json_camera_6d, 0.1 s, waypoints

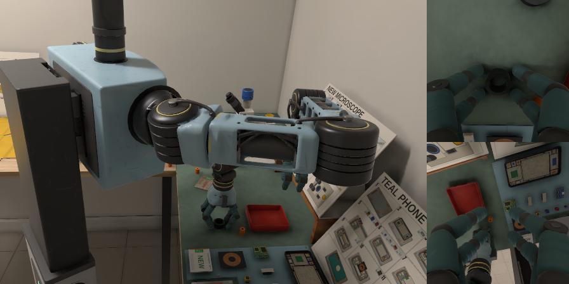R 207 104 932, -7 89 46, -13 45 -89, 27, tips 19 -21 131, 19 22 131, -19 21 131, -19 -22 131. L 18 246 1090, -7 89 46, 99 0 15, 36, tips 18 26 131, 19 -26 131, -19 -26 131, -19 26 131. Base. Camera 1530, 7 -89 -46
{"right": {"position": [0.207, 0.104, 0.932], "rotation": [0.989, 0.122, -0.082, -0.129, 0.447, -0.885], "gripper": 0.027, "thumb": [0.019, -0.021, 0.131], "index": [0.019, 0.022, 0.131], "middle": [-0.019, 0.021, 0.131], "ring": [-0.019, -0.022, 0.131]}, "left": {"position": [0.018, 0.246, 1.090], "rotation": [-0.130, -0.461, 0.878, 0.989, 0.002, 0.148], "gripper": 0.036, "thumb": [0.018, 0.026, 0.131], "index": [0.019, -0.026, 0.131], "middle": [-0.019, -0.026, 0.131], "ring": [-0.019, 0.026, 0.131]}, "base": [0.000, 0.000, 0.000]}

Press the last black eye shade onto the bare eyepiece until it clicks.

{"right": {"position": [0.207, 0.104, 0.932], "rotation": [0.990, 0.111, -0.086, -0.127, 0.449, -0.884], "gripper": 0.027, "thumb": [0.019, -0.021, 0.131], "index": [0.019, 0.022, 0.131], "middle": [-0.019, 0.021, 0.131], "ring": [-0.019, -0.021, 0.131]}, "left": {"position": [0.018, 0.246, 1.090], "rotation": [-0.129, -0.466, 0.875, 0.989, -0.002, 0.145], "gripper": 0.026, "thumb": [0.018, 0.021, 0.131], "index": [0.019, -0.021, 0.131], "middle": [-0.019, -0.021, 0.131], "ring": [-0.019, 0.021, 0.131]}, "base": [0.000, 0.000, 0.000]}
